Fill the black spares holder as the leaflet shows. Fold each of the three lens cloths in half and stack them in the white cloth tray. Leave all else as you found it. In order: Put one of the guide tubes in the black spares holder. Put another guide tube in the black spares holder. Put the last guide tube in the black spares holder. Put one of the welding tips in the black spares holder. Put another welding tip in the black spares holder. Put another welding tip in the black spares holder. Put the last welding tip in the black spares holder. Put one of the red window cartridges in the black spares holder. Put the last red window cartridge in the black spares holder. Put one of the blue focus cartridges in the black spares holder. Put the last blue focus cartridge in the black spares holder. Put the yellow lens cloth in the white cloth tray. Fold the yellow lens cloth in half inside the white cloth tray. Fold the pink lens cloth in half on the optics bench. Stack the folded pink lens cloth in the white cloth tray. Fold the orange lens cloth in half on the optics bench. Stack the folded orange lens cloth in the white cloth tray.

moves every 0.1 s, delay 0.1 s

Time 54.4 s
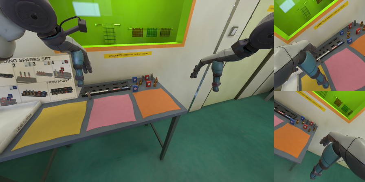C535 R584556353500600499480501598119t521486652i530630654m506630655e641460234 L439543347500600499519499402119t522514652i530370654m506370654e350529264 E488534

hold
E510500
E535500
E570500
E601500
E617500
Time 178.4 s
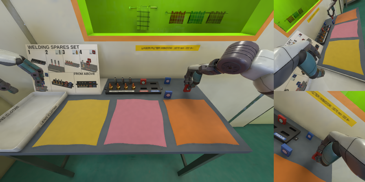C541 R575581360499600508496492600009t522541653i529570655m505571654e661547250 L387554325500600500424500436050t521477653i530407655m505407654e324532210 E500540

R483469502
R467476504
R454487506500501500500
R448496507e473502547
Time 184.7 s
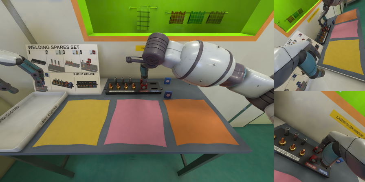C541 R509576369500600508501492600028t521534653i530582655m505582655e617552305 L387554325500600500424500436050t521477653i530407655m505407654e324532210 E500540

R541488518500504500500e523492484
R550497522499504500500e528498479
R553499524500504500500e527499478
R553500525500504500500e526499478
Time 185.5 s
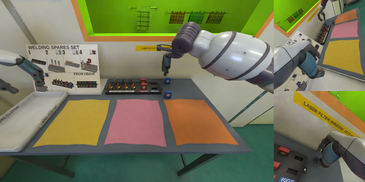C541 R546573386501600507512493599028t521534653i530582655m505582655e634548291 L387554325501600500424500436050t521477653i530407655m505407654e324532210 E500540

R517529508e508511490
R505532503500501500500e504513494
R501527501e501512496
R500519500e501508497
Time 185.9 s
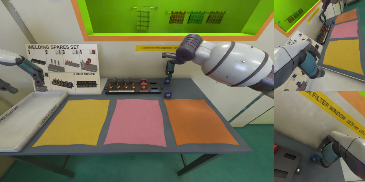C541 R553583389501600507515493599028t521534653i530582655m505582655e638552287 L387554325500600500424500436050t521477653i530407655m505407654e324532210 E500540

R500513499
R500506500
R500502500
hold
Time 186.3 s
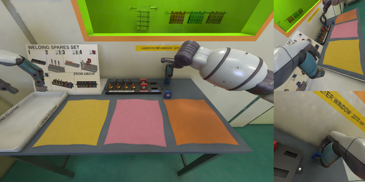C541 R553588389501600507515492599028t521534653i530582655m505582655e638554286 L387554325500600500424500436050t521477653i530407655m505407654e324532210 E500540

hold
Rt500504500i500497500m500496500
Rt500505500i500495500m500495500
Rt500505500m500495500
Rt500504500i500495500m500494500
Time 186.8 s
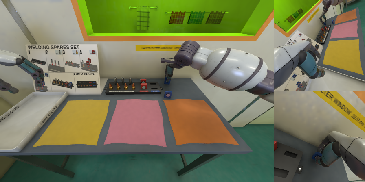C541 R553588389501600507515492599020t521538653i530579655m505579655e638554286 L387554325500600500424500436050t521477653i530407655m505407654e324532210 E500540

Rt500504500i500495500m500494500
Rt500504500i500495500m500494500
Rt500504500i500495500m500497500
Rt500499500i500495500m500500499
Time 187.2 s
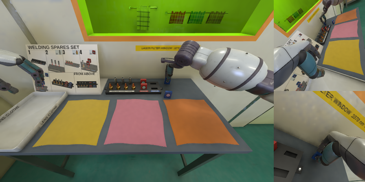C541 R553588389501600508515492599011t522541653i530573655m505573655e638554286 L387554325500600500424500436050t521477653i530407655m505407654e324532210 E500540

Rt500504499i500497499m501498499
R500501500t501510497i500495498m501496498
Rt501515496i500494497m500495498
Rm500495498
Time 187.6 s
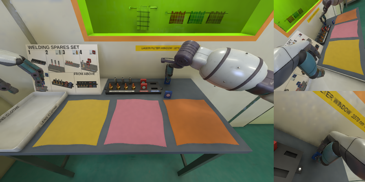C541 R553588389501600507515492599010t522542653i530572655m506572654e638554286 L387554325500600500424500436050t521477653i530407655m505407654e324532210 E500540

Ri500492497
hold
Rm500494498
hold
hold
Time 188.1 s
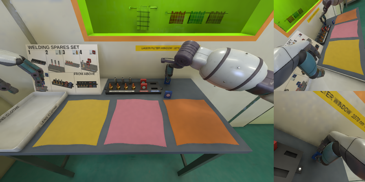C541 R553588389501600507515493599009t522542653i530572654m506572654e638554286 L387554325500600500424500436050t521477653i530407655m505407654e324532210 E500540

R500496500
R500491500
R500484500
R499478500
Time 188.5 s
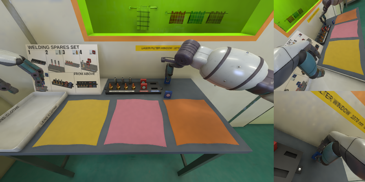C541 R553587388501600507515493599009t522542653i530572654m505571655e638554286 L387554325500600500424500436050t521477653i530407655m505407654e324532210 E500540

R498469500500499500500
R494465498500497500500e497484506
R480470494500495500500e491486511
R463479491500494500500e485490517
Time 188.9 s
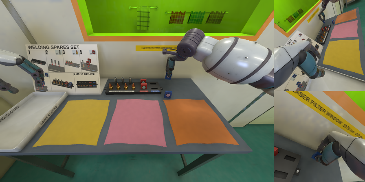C541 R552576388501600508513492599009t522542653i530572654m505571655e637550288 L387554325500600499424500436050t521477653i530407655m505407654e324532210 E500540

R451490489500494500500e478496522
R450498488500494500500e476499522
R457509489500494500500e480504517
R468517492500495500500
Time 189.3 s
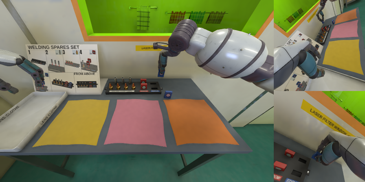C541 R533570384500600508504492600009t522542653i530572654m505571655e629548297 L387554325500600499424500436050t521477653i530407655m505407654e324532210 E500540

R483524495
R493523498
R499519499
R500513500
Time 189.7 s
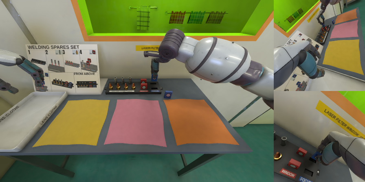C541 R526578382500600508501492600009t522542653i530572654m505571655e627551298 L387554325500600499424500436050t521477653i530407655m505407654e324532210 E500540

R500506500
hold
hold
R500500500
R500501500499499499500
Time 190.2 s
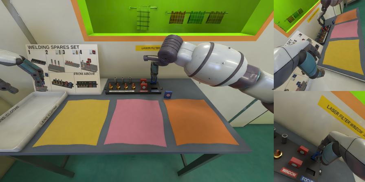C541 R526581382500600508501492600009t522542653i530572654m505571655e627553297 L387554325500600500424500436050t521477653i530407655m505407654e324532210 E500540

R500502500499498498500
R499503501499497498500
R499503500500497498500
R499502500
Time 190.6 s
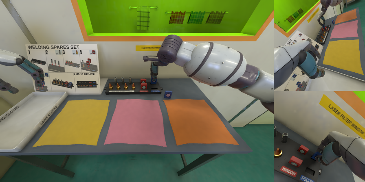C541 R526582382502600507498493600009t522542653i530572654m505571655e626553298 L387554325500600500424500436050t521477653i530407655m505407654e324532210 E500540

R500502500
R500503500
R500505500
R500506500
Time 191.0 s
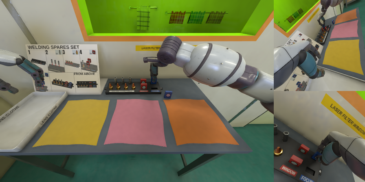C541 R526583382503600507497493600009t522542653i530572654m505571655e626554298 L387554325500600500424500436050t521477653i530407655m505407654e324532210 E500540

R500506500
R500506500e501499499
R500505500
R500505500
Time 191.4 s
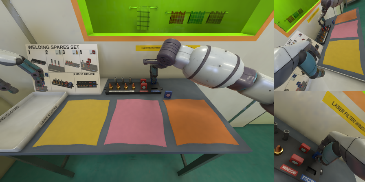C541 R526586382502600507497493600009t522542653i530572654m505571655e626555297 L387554325500600500424500436050t521477653i530407655m505407654e324532210 E500540

R500505500
R500500500
hold
hold
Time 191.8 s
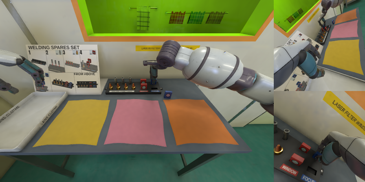C541 R526587382502600507497493600009t522542653i530572654m505571655e627555298 L387554325500600500424500436050t521477653i530407655m505407654e324533211 E500540

hold
hold
hold
Rt501511497i499494498m501495498
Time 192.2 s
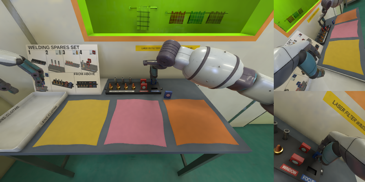C541 R526587382502600507497493600009t522542653i530572654m505571655e627555297 L387554325500600500424500436050t521477653i530407655m505407654e324532210 E500540

Rt500505499i500497499m500498499
Rt500499500i501500500m499500500
Ri500501500m500501500
Rt500499500i500501500m500501500
Ri500501500m500501500
